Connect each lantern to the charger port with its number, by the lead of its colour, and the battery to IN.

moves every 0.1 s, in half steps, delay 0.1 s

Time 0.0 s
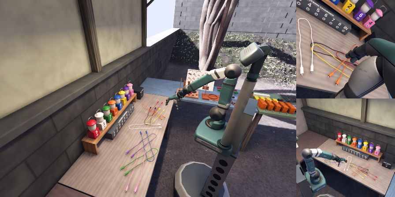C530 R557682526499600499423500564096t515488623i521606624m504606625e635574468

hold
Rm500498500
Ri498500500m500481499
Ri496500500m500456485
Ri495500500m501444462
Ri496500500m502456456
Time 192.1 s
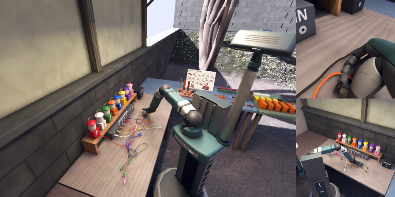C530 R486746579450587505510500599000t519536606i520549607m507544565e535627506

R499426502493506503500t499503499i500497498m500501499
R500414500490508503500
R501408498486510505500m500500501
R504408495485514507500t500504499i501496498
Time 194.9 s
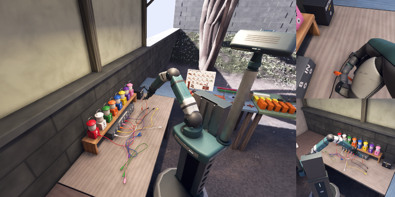C530 R489695576437577498543537583000t518536606i519549608m507544565e544590490

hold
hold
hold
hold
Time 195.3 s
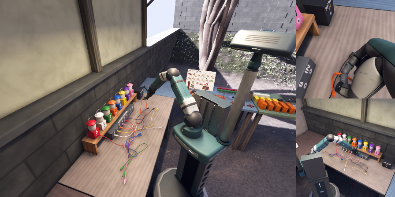C530 R489695576437577498543537583000t518536606i519549608m507544565e544590490

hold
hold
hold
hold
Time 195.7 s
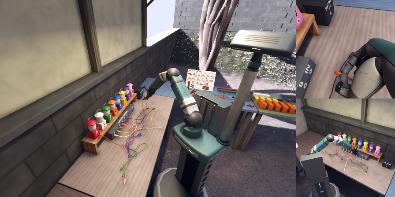C530 R489695576437577498543537583000t518536606i519549608m507544565e544590490

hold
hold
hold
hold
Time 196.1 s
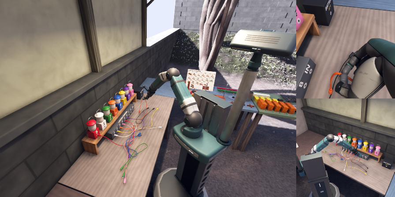C530 R489695576437577498543537583000t518536606i519549608m507544565e544590490

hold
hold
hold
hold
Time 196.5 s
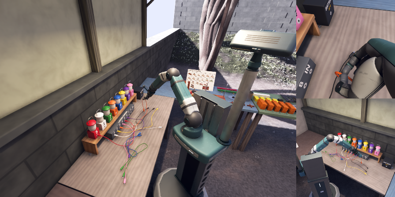C530 R489695576437577498543537583000t518536606i519549608m507544565e544590490

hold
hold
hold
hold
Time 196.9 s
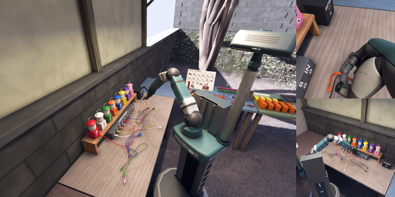C530 R489695576437577498543537583000t518536606i519549608m507544565e544590490

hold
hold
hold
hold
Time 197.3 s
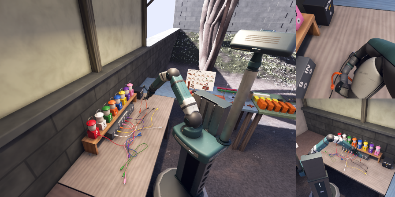C530 R489695576437577498543537583000t518536606i519549608m507544565e544590490

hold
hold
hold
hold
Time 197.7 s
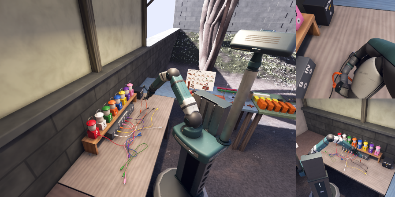C530 R489695576437577498543537583000t518536606i519549608m507544565e544590490

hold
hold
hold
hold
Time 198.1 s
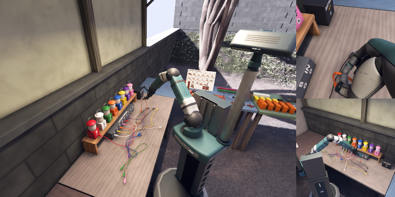C530 R489695576437577498543537583000t518536606i519549608m507544565e544590490

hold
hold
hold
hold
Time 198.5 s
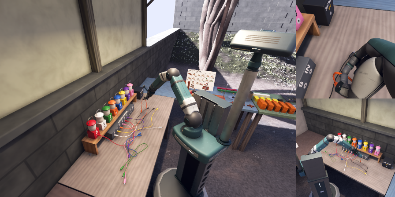C530 R489695576437577498543537583000t518536606i519549608m507544565e544590490

R510502503500502500500
R524506505499506502500
R546512508499510502500
R565518510499514502500
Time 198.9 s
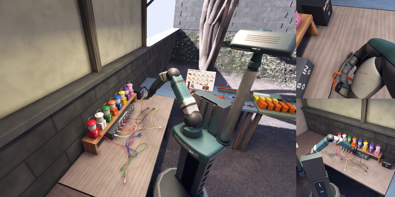C530 R493696577436577500545537581000t518536606i519549608m507544565e545590491

R578524512499516502500
R585530509499516502500
R585538505499518502500
R580544499499518502500
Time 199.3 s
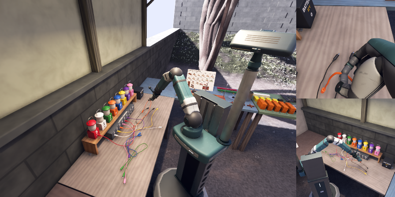C530 R509702579436576507554538575000t518536606i519550608m507544565e551590494

R573554488500516503500
R565562478503514502500
R557566469505512504500
R548570461506512505500
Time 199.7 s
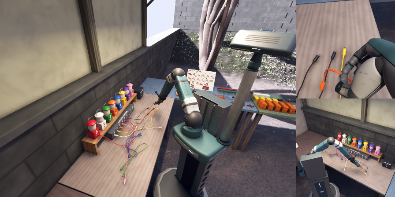C530 R524714576435575515561539569000t518536606i519550608m507544565e555593498

R538572454509508504500
R532572449509506504500
R527568443508504503500
R525566439506502502500
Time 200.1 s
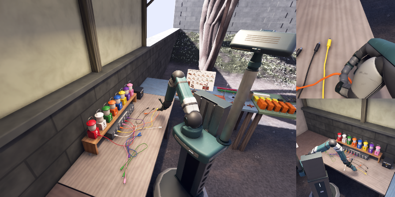C530 R531729566434571523564537568000t518536606i519550608m507545565e556601503

R520562435506502502500
R518558434506500502500
R514548443504500501500
R510536455504500501500
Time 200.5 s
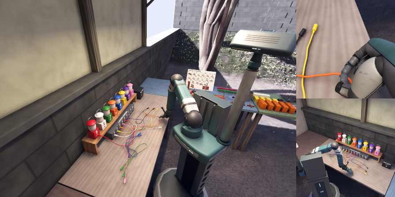C530 R535742553433569527564535569000t518536606i519550608m507545565e555611508

R506524472
R502512484
hold
Ri501495497
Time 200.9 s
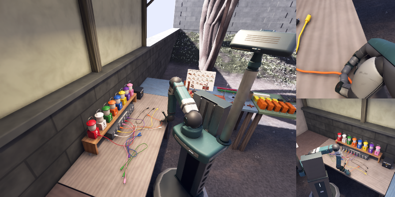C530 R536746548433569528564534569000t518536606i519550608m507544565e555614509

Rt500505498
Rt500506497i501494496m500500499
hold
Rt499503498i500499498m500500501
Rt499497500i498508500m500500504
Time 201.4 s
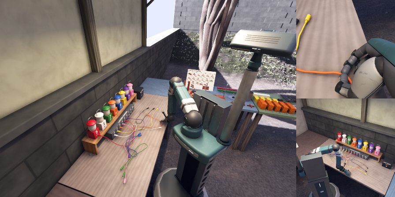C530 R537746547433569528564534569000t519536606i521549608m507544564e555614509

Rt499493501i497515500m499499509
Rt499492502i497515500m499500509
Rt499494500i498510500m499500508
R497504500t500498499m500501506
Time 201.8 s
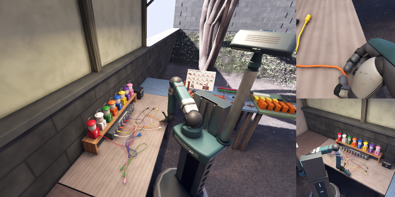C530 R537745548433569528564534569008t518530607i518562607m506543572e555614509

Ri499504501
R496502499m500502503
R496488499i499504502
R492468497500498500500
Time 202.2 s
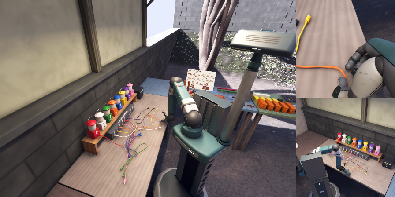C530 R537744548433569528564533569011t518529606i517566608m506544576e555613509

R480436490501490496500i500499500m500500499
R465410484504476488500m500500498
R438410470506456477500
R416422456508440469500m500499499
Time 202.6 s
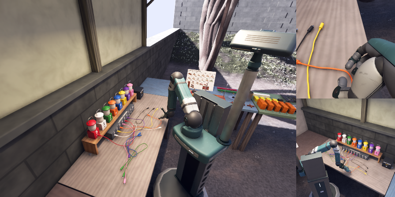C530 R530729544436575518553526581011t518529606i517566608m506544575e553597499

R405438451510432465500i500499500
R404450448513430465500
R404462445515430466500
R402470444515430469500
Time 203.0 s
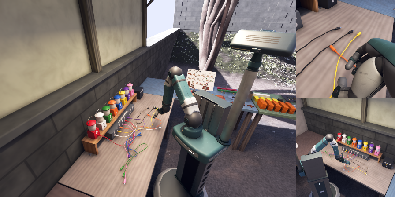C530 R512718532454589498512508599010t518529606i517565608m506543575e545585486

R403480442515430469500
R405490441517430470500
R406498439520430472500
R405508436522430474500
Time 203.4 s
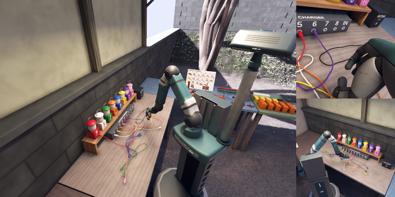C530 R494715520478597493462498593010t518529606i517565608m506543575e537582477

R407518435522430474500
R408526433523428475500
R409536431525428476500
R412548431526430477500
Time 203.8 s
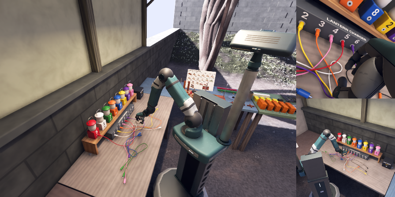C530 R476720508499600505420496560010t518529606i517565608m506543575e525586471

R423560436523438482500
R436570446519450487500
R461562465510470493500
R485546484504488498500
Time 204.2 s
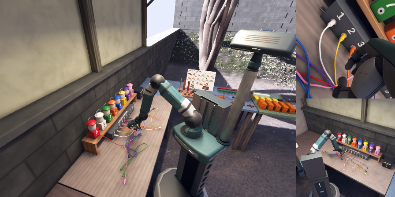C530 R464733498506598520404500528010t518529606i517565608m506543575e513597469

R496524495
hold
hold
R498500499
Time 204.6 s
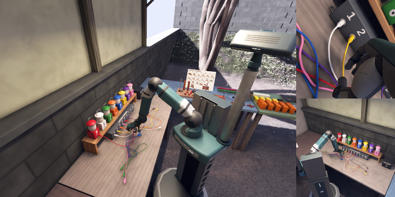C530 R464736497505598520404500527010t518529606i517565608m506543575e511600469

hold
hold
R496512495t500504500i501495500
R494524491500498500500
R492538487500496500500t500504500
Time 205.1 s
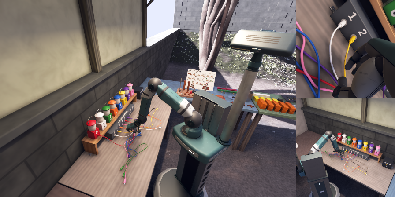C530 R463739496505598520404500527006t518531606i518562608m506543575e510602470

R492546484500496500500t500501500i500499499
R494542488i500498499m500500499
R496530495500498500500t500501500i500499500
R500518497t500500499i500497499
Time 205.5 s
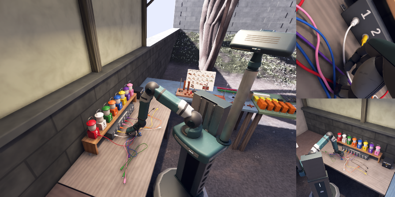C530 R462747494505598520403500525004t518533606i518560607m506543574e506609470

R500510500t500501500i500500501m500501500
Rt500502499i500498499
R501506498t501505499i501496499m500500498
Rt500501500i500501501m500500501
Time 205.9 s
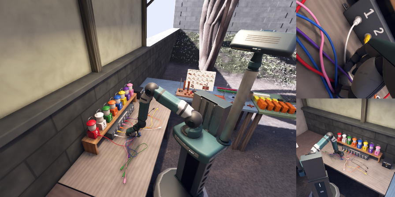C530 R461748494505598520403500524002t517534606i518558607m506544573e505610470

Rt500501501
Ri499503502
hold
Ri499503502
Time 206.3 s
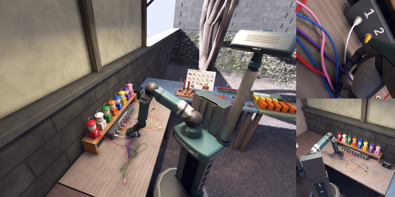C530 R461748494505598520403500524001t517535606i518559607m506543574e505610470

hold
Rt501502501i500500502
Rt500504500i500497501
Ri500496501
Rt500504499i500495500
